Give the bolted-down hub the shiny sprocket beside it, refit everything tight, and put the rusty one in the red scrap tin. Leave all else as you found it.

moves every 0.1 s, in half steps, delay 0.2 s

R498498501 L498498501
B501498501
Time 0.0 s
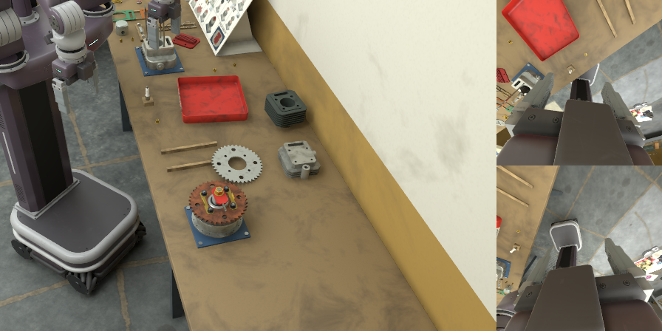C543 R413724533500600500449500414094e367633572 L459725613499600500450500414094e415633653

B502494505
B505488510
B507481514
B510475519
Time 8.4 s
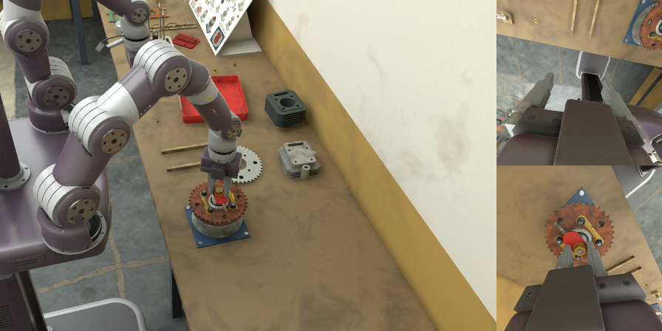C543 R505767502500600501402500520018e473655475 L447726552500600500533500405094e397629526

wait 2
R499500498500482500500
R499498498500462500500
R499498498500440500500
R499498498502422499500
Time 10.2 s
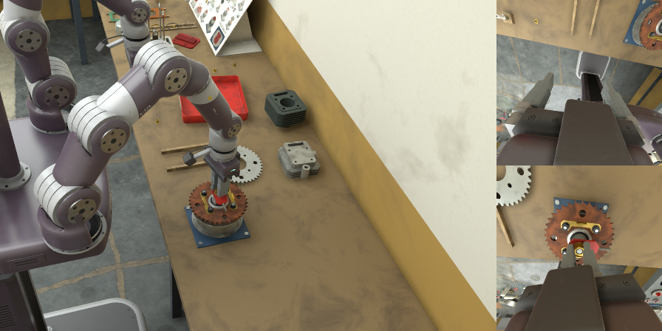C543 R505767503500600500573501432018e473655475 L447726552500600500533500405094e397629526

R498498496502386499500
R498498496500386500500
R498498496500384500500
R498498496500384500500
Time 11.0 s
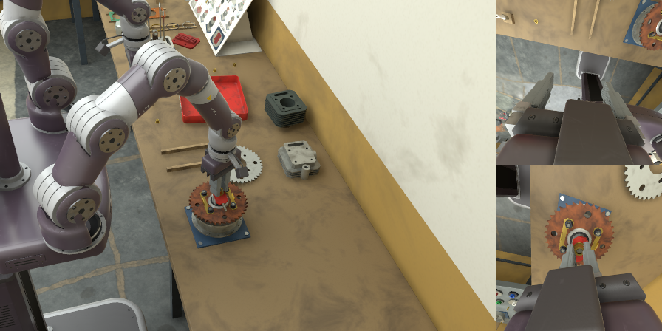C543 R505767503500600501553500584018e472655474 L447726552500600500533500405094e397629526

R500498496500410500500
R501498497500434500510
R501498497500464500500
hold
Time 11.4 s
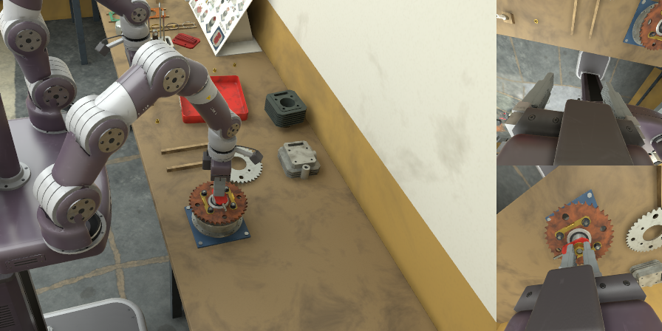C543 R505767502500600500487500599028e472655474 L447726552500600500533500405094e397629526

hold
R497500499502504499500
R497500499500528500500
R499498498500556500500
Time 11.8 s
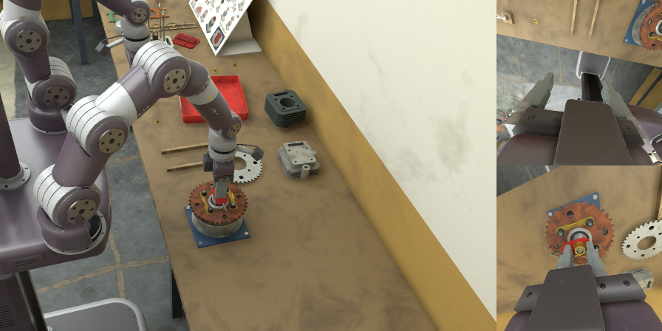C543 R505767502500600501483499599028e472655474 L447726552500600500532500405094e397629526

R499498498500582500500
R497498499500604500500
R497498499500612500500e503494505 Le500502500
R499498498500614500500
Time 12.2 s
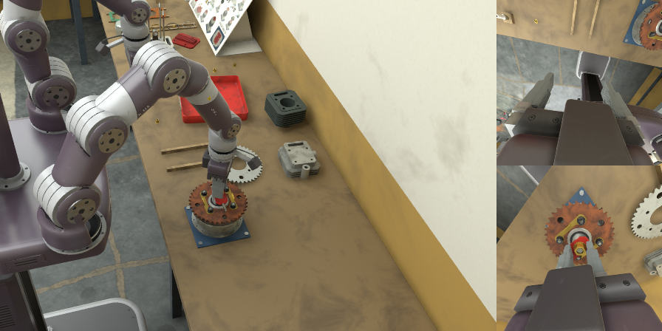C543 R505767502500600501541499591028e472655474 L447726552500600500533500405094e397629526

R498500496498614501500
R497498499498614501500
R497498499500614500500
R499498498500614500500
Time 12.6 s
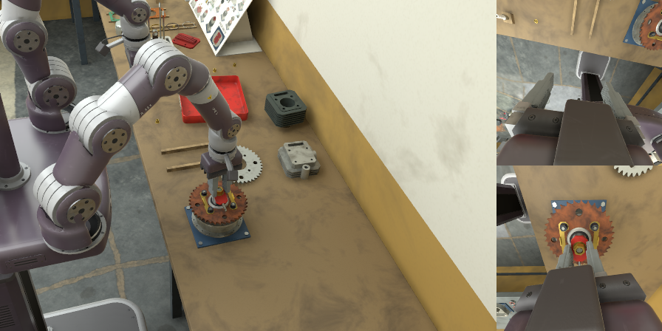C543 R505767502500600500599500517028e473655475 L447726552500600500533500405094e397630526

R498500496500614500500
R497500499500614500500
R497498499501614502500
R499498498501614502500
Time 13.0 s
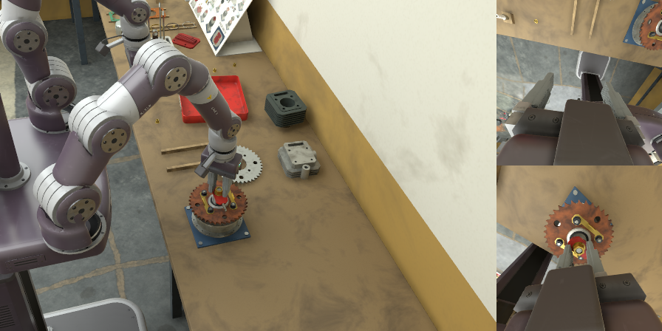C543 R505767502500600500583500444028e473655475 L447726552500600500533500405094e397630526

R499498498500614500500
R499498498500612500500
R497498499500612500500
R497498499500614500500
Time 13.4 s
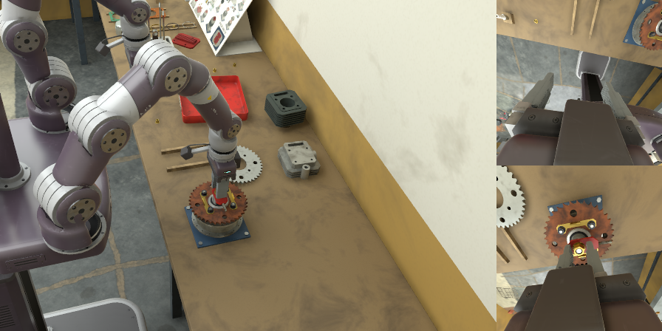C543 R505767502500600501500501400028e473655474 L447726552500600500533500405094e397630526

R499498498500614500500
R499498498500614500500
R499498498500614500500
R499498498500614500500
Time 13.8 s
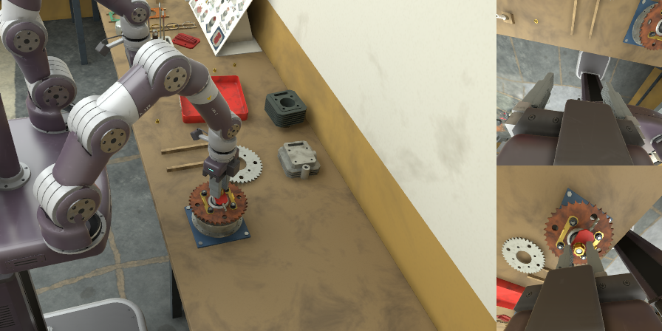C543 R505767502500600501431501427028e473655474 L447726552500600500533500405094e397630526

R499498498500614500500
R497498499500610500500
R497498499500590500500
R499498498500564500500
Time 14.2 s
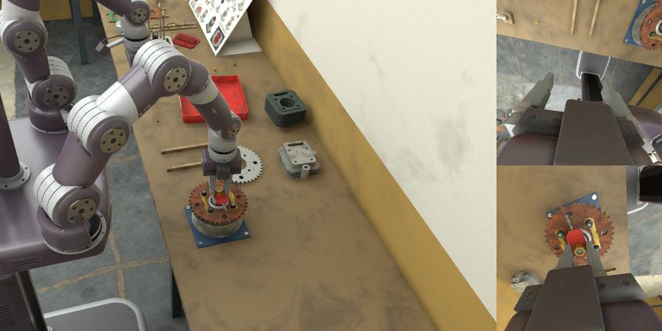C543 R505767502500600501400500505028e472655474 L447726552500600500533500405094e397630526

R499498498500534500500
hold
hold
R497500499500500500472
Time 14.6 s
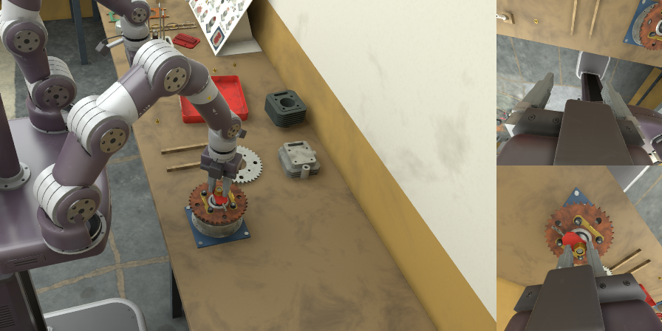C543 R505767502500600501406500535028e472655474 L447726552500600500533500405094e397630526

hold
hold
hold
R499498498500494500500
R499498498500472500500
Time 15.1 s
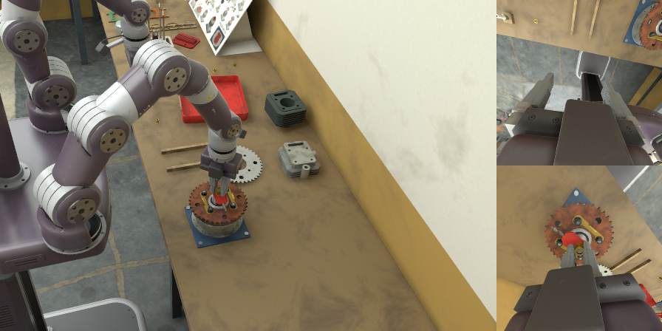C543 R505767502500600501406500535018e472655474 L447726552500600500533500405094e397630526

R499498498502446499500
R499498498502418499500
R499498498500396500500
R497498499500388500500
